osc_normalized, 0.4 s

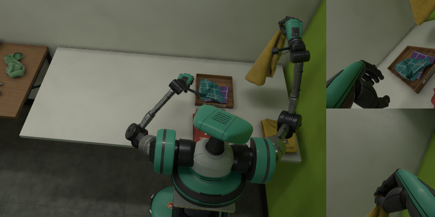R 648 -292 1398, 87 13 -48, 48 5 88, 0, tips 14 37 124, 21 48 125, 3 49 127, -13 47 121, -27 49 109. L 529 108 1016, 25 -9 -96, -90 33 -27, 40, tips 15 -19 124, 21 -74 125, 4 -74 125, -13 -75 122, -28 -77 109. Base. Camera -498 186 2262, 57 3 -82, 9 -100 2

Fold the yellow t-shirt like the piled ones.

[-0.002, 0.002, 0.017, 0.003, -0.008, 0.002, 1.00, 0.000, 0.000, 0.000, 0.000, 0.000, 0.000, 0.000, 0.000, 0.000, 0.000, 0.000, 0.000, 0.000, 0.000, 0.000, 0.000, 0.000, 0.000, 0.000, 0.000, 0.000, 0.17, 0.000, 0.000, 0.000, 0.000, 0.000, 0.000, 0.000, 0.000, 0.000, 0.000, 0.000, 0.000, 0.000, 0.000, 0.000, 0.000, 0.000, 0.000]
